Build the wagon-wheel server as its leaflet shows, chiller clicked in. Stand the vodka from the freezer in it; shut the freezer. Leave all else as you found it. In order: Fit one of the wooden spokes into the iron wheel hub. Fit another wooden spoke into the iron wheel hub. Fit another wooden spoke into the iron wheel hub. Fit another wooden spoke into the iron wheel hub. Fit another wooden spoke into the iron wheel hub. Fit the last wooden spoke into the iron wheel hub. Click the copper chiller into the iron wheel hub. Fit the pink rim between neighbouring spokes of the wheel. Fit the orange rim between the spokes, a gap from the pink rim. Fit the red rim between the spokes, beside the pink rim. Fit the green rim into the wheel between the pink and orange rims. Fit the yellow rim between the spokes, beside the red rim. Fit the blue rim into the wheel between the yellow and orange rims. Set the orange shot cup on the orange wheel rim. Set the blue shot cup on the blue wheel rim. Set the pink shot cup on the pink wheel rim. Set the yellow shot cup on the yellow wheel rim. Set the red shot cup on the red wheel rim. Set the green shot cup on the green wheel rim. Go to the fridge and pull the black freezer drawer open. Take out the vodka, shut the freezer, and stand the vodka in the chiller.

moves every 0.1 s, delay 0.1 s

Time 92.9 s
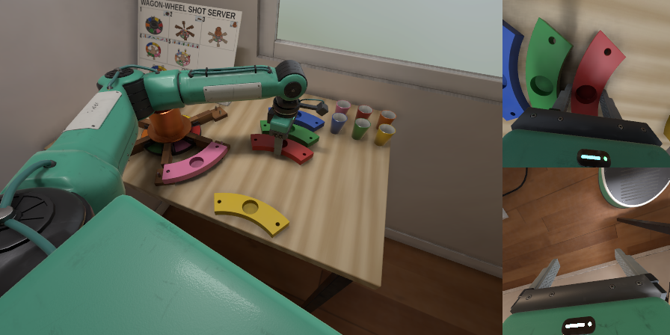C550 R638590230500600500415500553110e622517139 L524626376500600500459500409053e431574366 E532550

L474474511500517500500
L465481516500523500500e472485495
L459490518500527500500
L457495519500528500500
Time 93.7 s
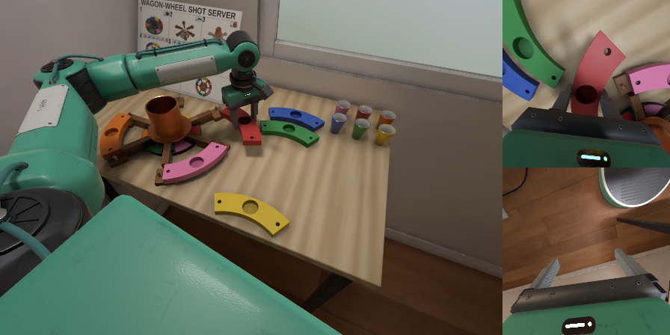C550 R638590230500600500415500553110e622517139 L494616391500600500410500457053e408566360 E532550

L467498514501522500500
L476498510500517501500
L484498507500511501500
L492498504500505500500
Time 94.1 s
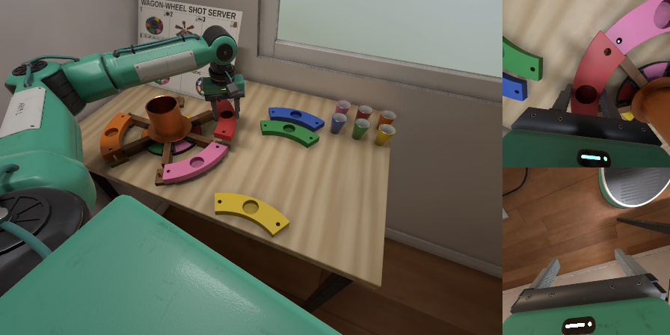C550 R638590230500600500415500553110e623517140 L482616397500600500401500486053e399565355 E532550

L497499500500502500500
hold
hold
hold
hold
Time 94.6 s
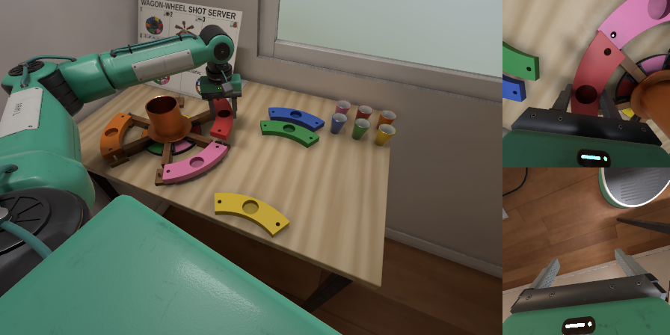C550 R638590230500600500415500553110e622517140 L481615397500600500401500489053e398564354 E532550

hold
L500498499
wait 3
L501507498e501498501
L502514498
L501513499
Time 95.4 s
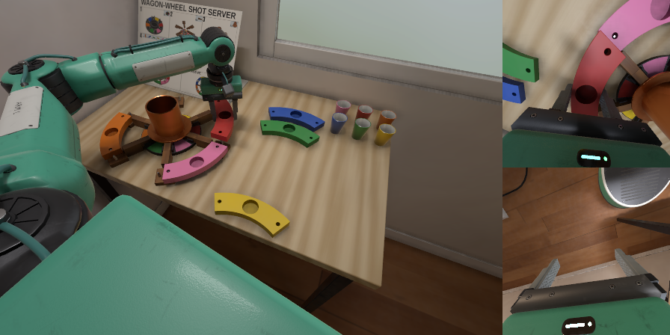C550 R638589230500600500415500553110e622517140 L481617397500600500401500489053e398564355 E532550

L500511499500501500500
L500510499
L500509499
L499507499
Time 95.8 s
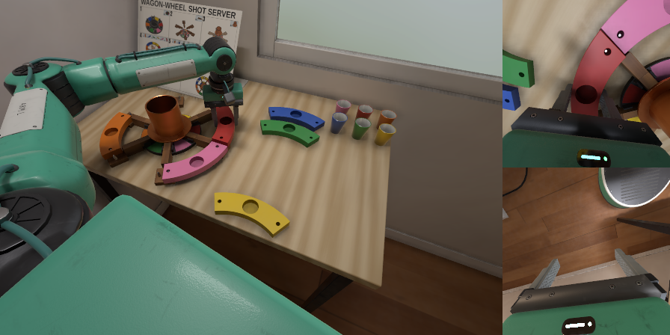C550 R638589230500600500415500553110e622517139 L481623397500600500401500489053e398565355 E532550

L499506499
hold
L500501499
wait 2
L500502499500500500517
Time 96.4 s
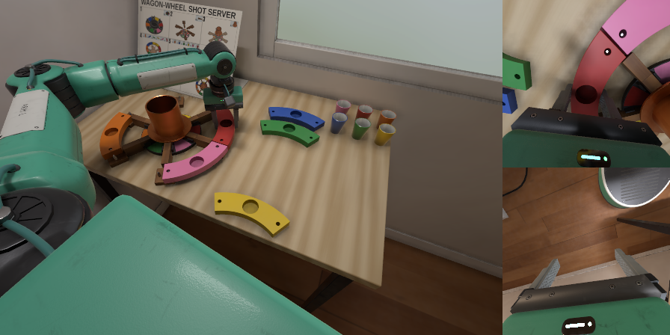C550 R638589230500600500415500553110e622517140 L481625397500600500401500490053e398566355 E532550

hold
hold
hold
L499492500
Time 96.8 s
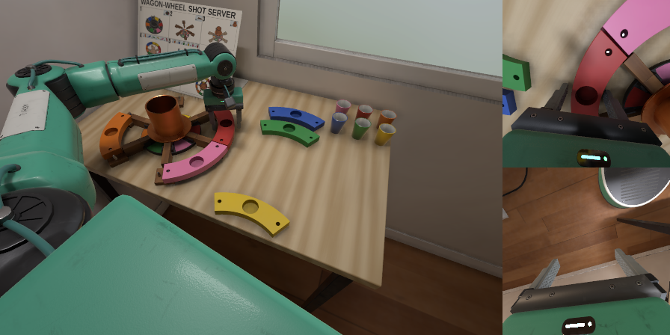C550 R638589230500600500415500553110e622517139 L481625397500600499401499490070e398566354 E532550

L499481500
L504472499501497500500
L511466498500493500500
L524474498500486500500
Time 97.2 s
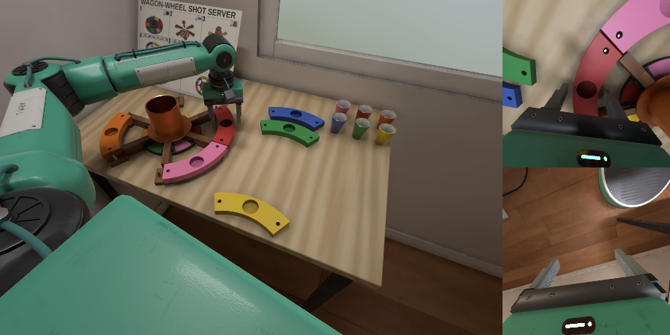C550 R638589230500600500415500553110e622517139 L482619397500600500401500488070e398564355 E532550

L539491499500477500500
L548506498500471500500
L551510498500469500500e543505517
L551510498500469499500
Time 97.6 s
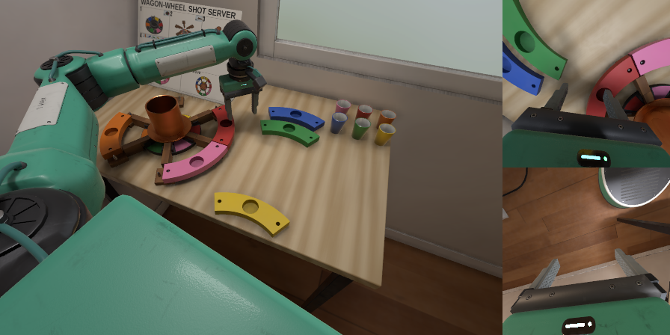C550 R638589230500600500415500553110e622517140 L497613396499600500409499458070e411565361 E532550

L551509498501469499500
L549509498501471500500
L545508498500473500500
L536507499500478499500
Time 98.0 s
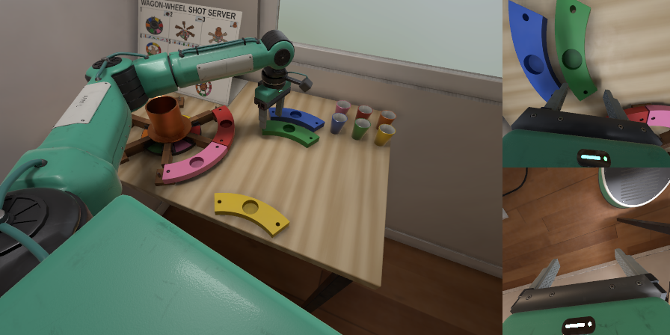C550 R638590230500600500415500553110e622517139 L520618395499600500437500422070e431568367 E532550

L525504499500484499500
L514502499501491499500
L505500499501496499500
hold
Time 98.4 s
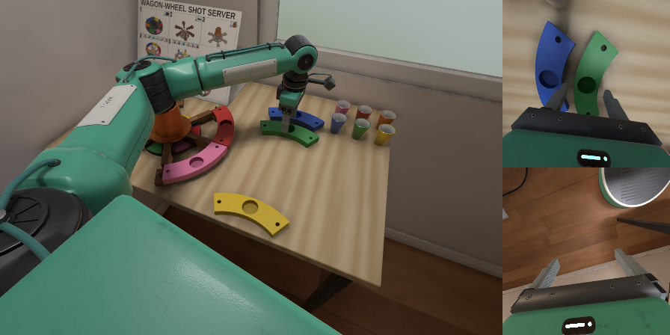C550 R637590230500600500415500553110e622517139 L532621395500600500459500409070e442571368 E532550

hold
hold
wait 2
L498499501
hold
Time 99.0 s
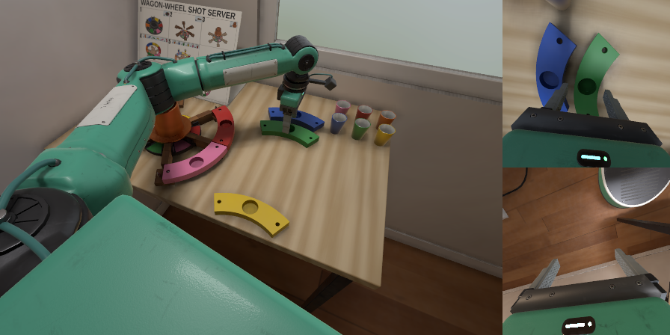C550 R638590230500600500415500553110e622517139 L532621395500600500460500408070e442571368 E532550

hold
hold
L499507497e501501500
L500515495500501500500e503504500
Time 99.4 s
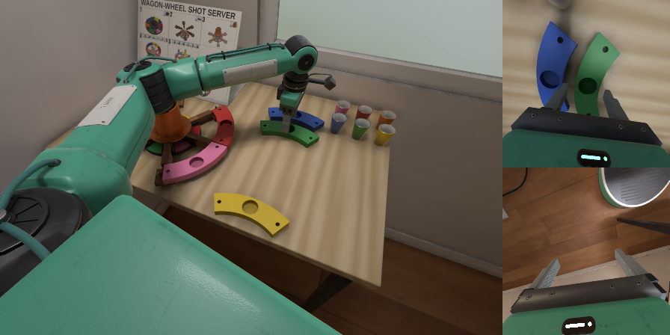C550 R638590230500600500415500553110e622517139 L532621395500600500460501408070e442571368 E532550

L499518496e501507499
L499516499500500500460
L499509500500500500460
L499502499500500500460
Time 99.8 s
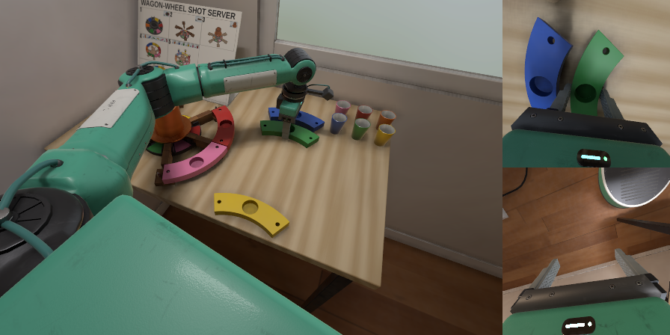C550 R638590230500600500415500553110e622517139 L532628394500600500459500409053e442573367 E532550

L499501499500500500490
L499499499500501500490
L496490498500503500490
L491480496500506500500
L479477492500515500500
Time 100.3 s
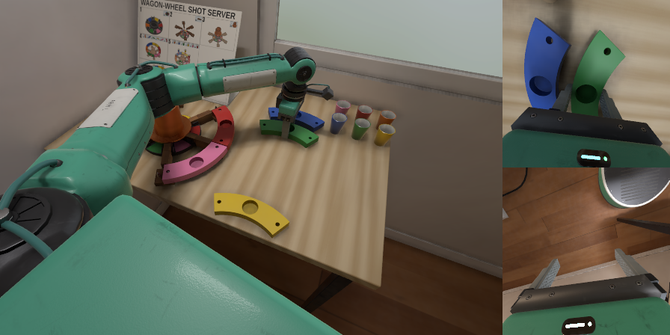C550 R637590230500600500415500553110e622517139 L531626393500600500456500410053e441573367 E532550

L468481488500524500500
L462485486500529500500
L461488485499530500500e462491493
L461491484499531501500e461490491
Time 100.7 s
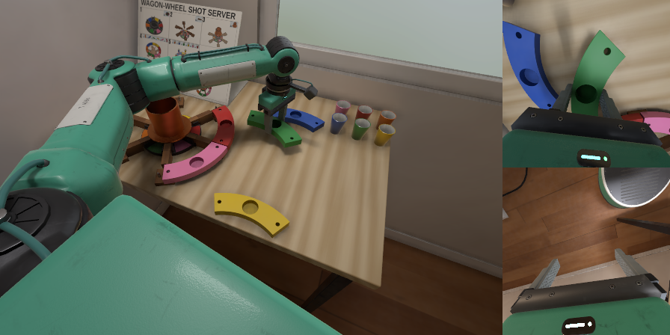C550 R638590230500600500415500553110e622517139 L518619389500600501427501432053e429569366 E532550

L460493484500531501500
L460495484500531500500
L460497484500531500500
L460498485500531501500
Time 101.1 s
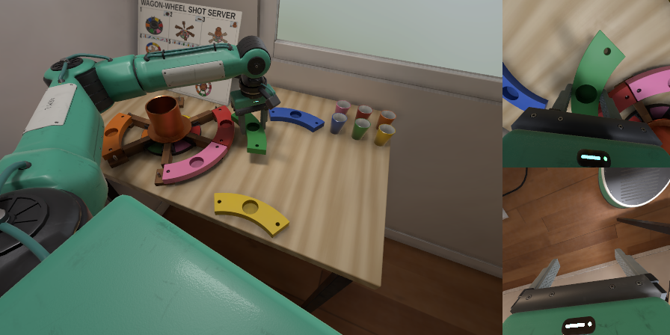C550 R638590230500600500415500553110e622517139 L501616382500600501404500472053e411566361 E532550

L460499485500531501500
L461499484499531500500
L461499484499531500500
L461499484500531501500
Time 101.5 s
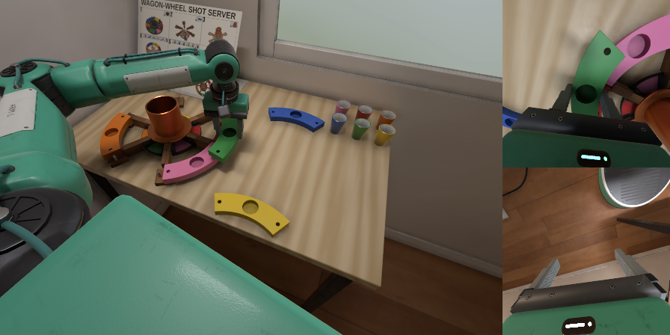C550 R638590230500600500415500553110e622517140 L484616376500600500402500519053e395564353 E532550

L460499484501531501500
L461499485500531500500
L460499485500531500500
L461499484500531501500
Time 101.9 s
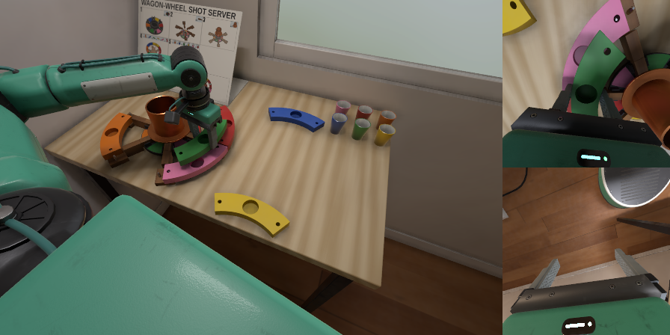C550 R638590230500600500415500553110e623517140 L467616370501600500421500562053e379561341 E532550

L461499484500532501500
L461499484500531500500
L461499484500531500500
L461499484500531501500e476489461
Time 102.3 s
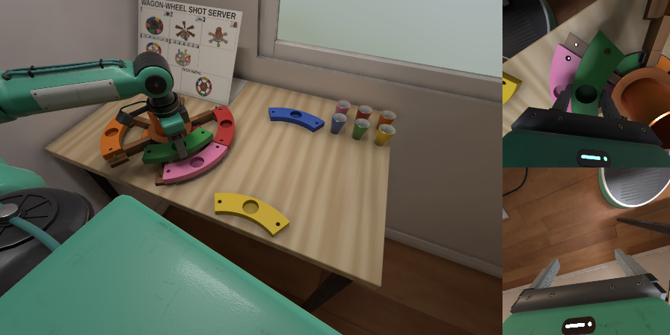C550 R638590230500600500415500553110e623517140 L447616362501600500463500593053e363554321 E532550

L461499484500531501500e478490458
L461498485500531500500e481491457
L461498484500531500500e484489456
L464499485500529501500
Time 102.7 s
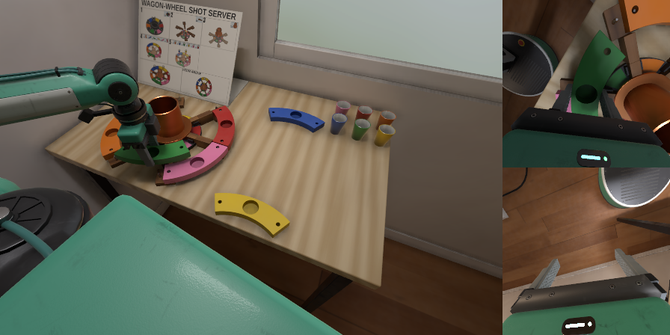C550 R638590230500600500415500553110e623517140 L432616357501600500503500600053e357551307 E532550

L467499487500526501500
L476499490500520500500
L483499493500514500500
L492499496
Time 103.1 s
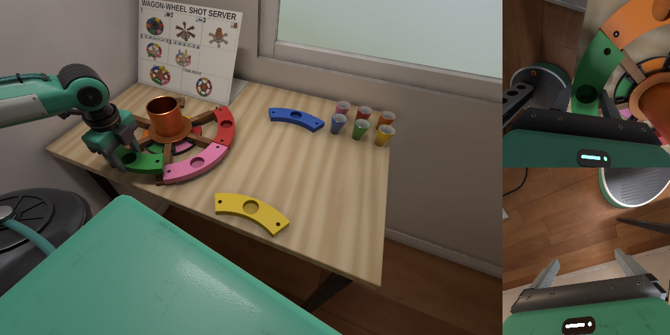C550 R638590231500600500415500553110e623517140 L420616352501600500537500593053e352547291 E532550

hold
hold
L500499499500501500500
L499499499
L499502500
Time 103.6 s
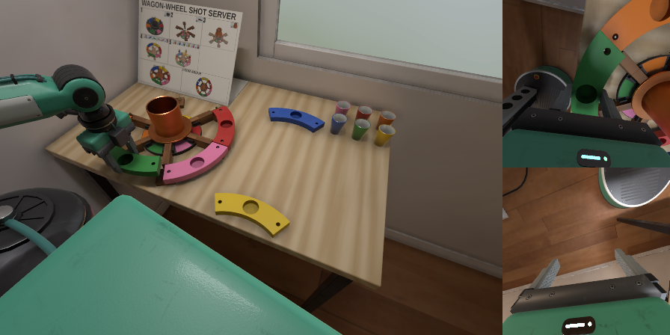C550 R638590231500600500415500553110e623517140 L419616352500600500541500591053e352546289 E532550

L500509500
L501513500
L500512500501501500500
L500509499
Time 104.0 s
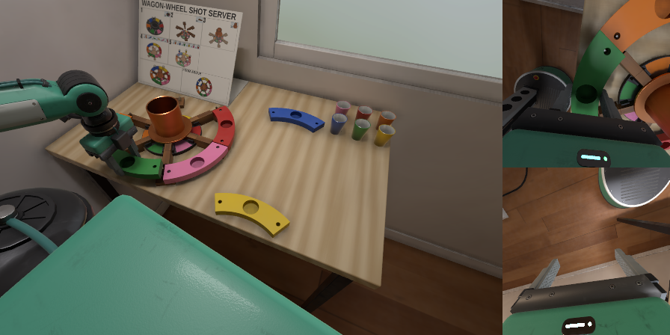C550 R638590231500600500415500553110e623517140 L419620352500600500541500591053e352546290 E532550

L500508499
L500508499
L500507499
L499505499
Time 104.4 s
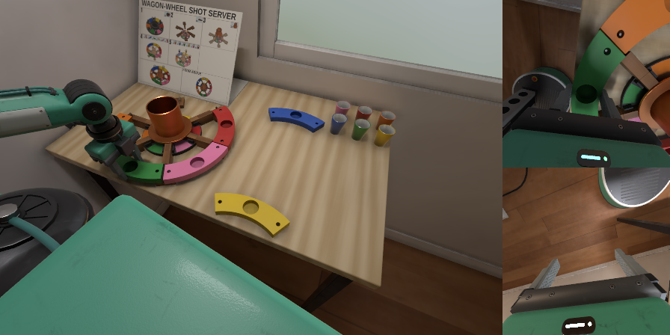C550 R638590231500600500415500553110e623517140 L419624352500600500542500591053e352545291 E532550

hold
hold
hold
L499502499500500500517
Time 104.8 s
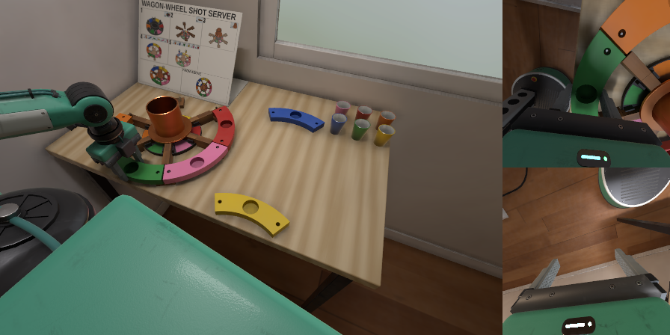C550 R638590231500600500415500553110e623517140 L419625352500600500542500591053e352545291 E532550

hold
hold
hold
L500497499
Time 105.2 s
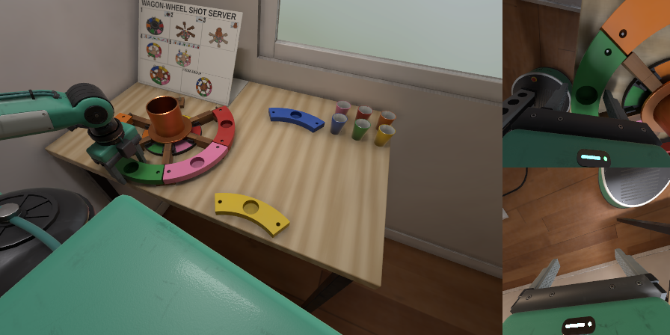C550 R638590231500600500415500553110e623517140 L419626352500600500542500591070e352545291 E532550

L500488499e499502496
L503479499e499504496
L516476498e501507507
L532479496
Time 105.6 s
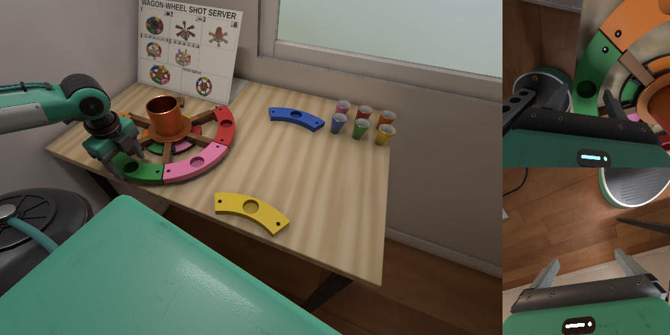C550 R638590231500600500415500553110e623517140 L420619352500600501542499591070e352546290 E532550

L546489493
L555498491
L557503488
L556503486
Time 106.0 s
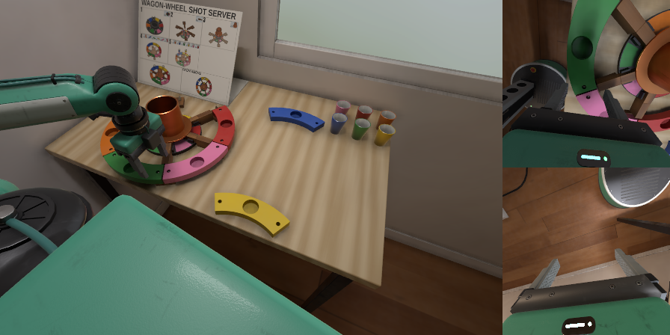C550 R638590231500600500415500553110e623517140 L441616349500600501542499591070e356550305 E532550

L556503483
L556503481
L555504479
L554504477500499500500e552518556
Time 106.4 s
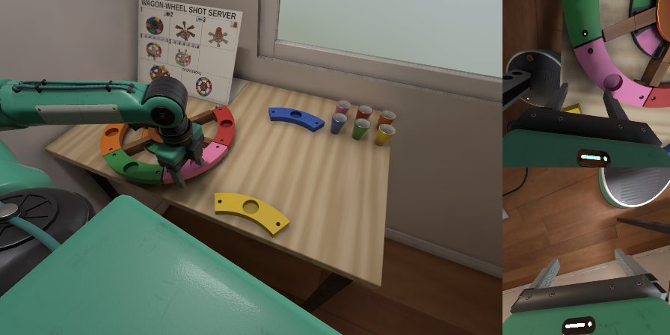C550 R638590230500600500415500553110e623517140 L465617341500600501542500591070e370558330 E532550

L553504475
L552504474
L546505473
L540504474
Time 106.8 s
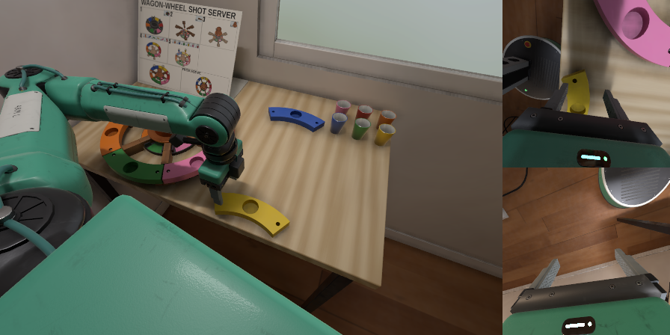C550 R638590230500600500415500553110e622517140 L488619330499600501541500591070e395566353 E532550

L529503480
L519502487
L508501493
hold
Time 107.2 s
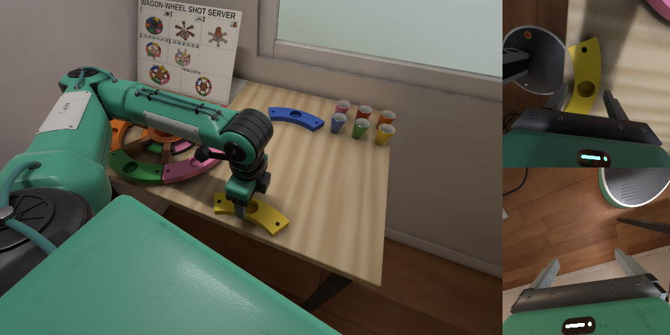C550 R638590230500600500415500553110e622517140 L499621322499600501541500591070e415571362 E532550

hold
L499499500
L500500500
L501507502499500499500
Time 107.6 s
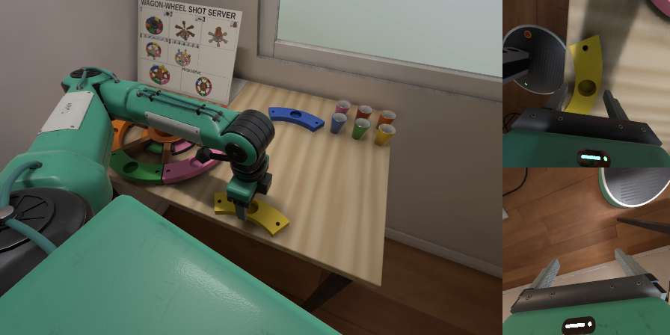C550 R638590230500600500415500553110e622517140 L500621322500600501541500591070e416571362 E532550

L502515503
L501517502
L500515500500500500460
L499508499500500500460
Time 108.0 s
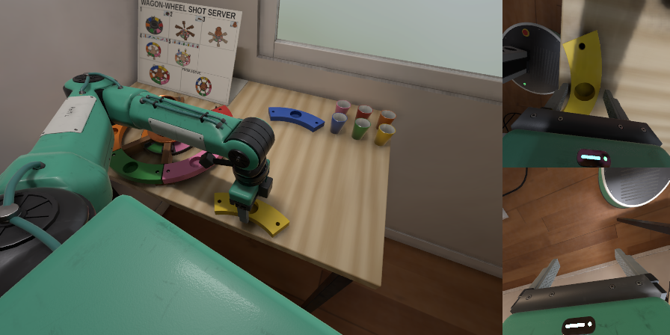C550 R638590230500600500415500553110e622517140 L500627323500600500541500591070e415574361 E532550

L499502499500500500460
L499501500500500500490
L499498501500500500490
L499489503501500499490
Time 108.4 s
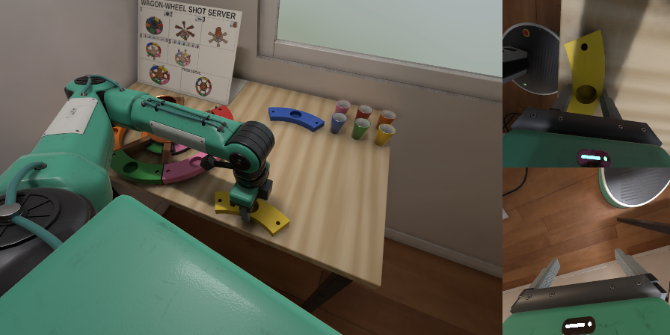C550 R638590230500600500415500553110e622517140 L500628323500600499541501591053e415575361 E532550

L499479508e497485501
L497476524500500500500
L495479543
L492483555
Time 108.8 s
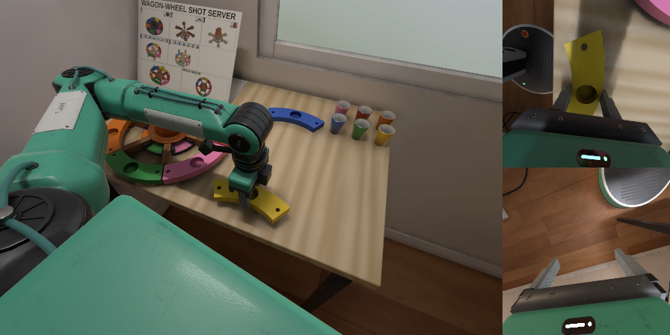C550 R638590230500600500415500553110e622517140 L500621331500600499541500591053e412571361 E532550

L491486559
L490491559
L488496560
L486499560
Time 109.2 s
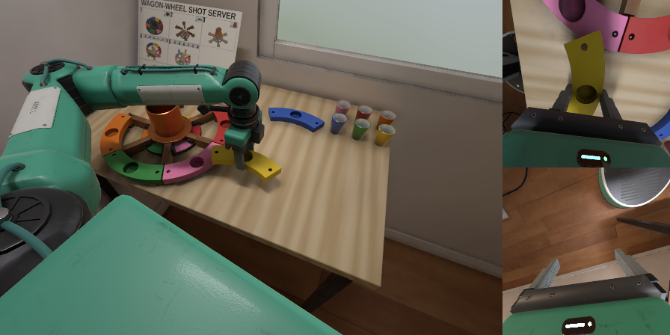C550 R638590230500600500415500553110e622517140 L496616356500600499541501591053e404566358 E532550

L483499560
L480499558
L477499557e495494498
L473499555
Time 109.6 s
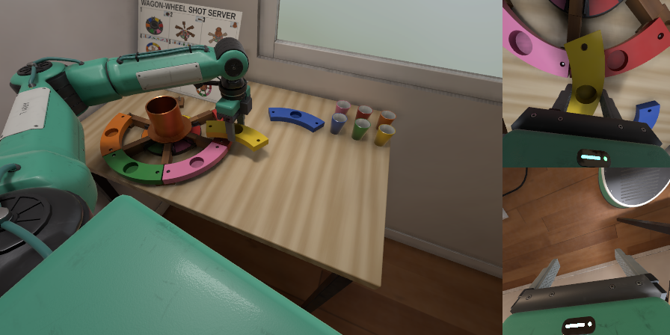C550 R638590230500600500415500553110e622517140 L489616382500600499541501591053e400565356 E532550

L470498554
L468499552
L466500551
L463499550
